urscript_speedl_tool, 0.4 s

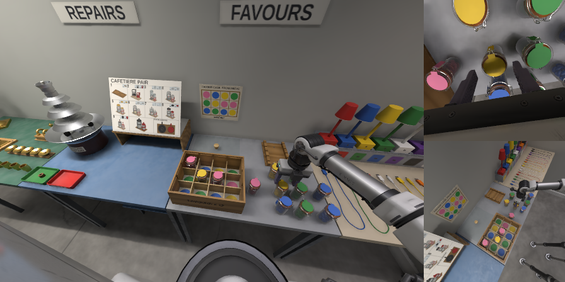R 317 542 334, 0 100 0, 99 0 -15, 64. Base. Camera 1413, 0 67 74, 100 0 0

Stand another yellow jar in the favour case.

speedl(in_tool([0.002, 0.000, 0.066, 0.00, 0.00, 0.00]), a=5)
rq_move(108)
set_base([0.000, 0.000, 0.000])
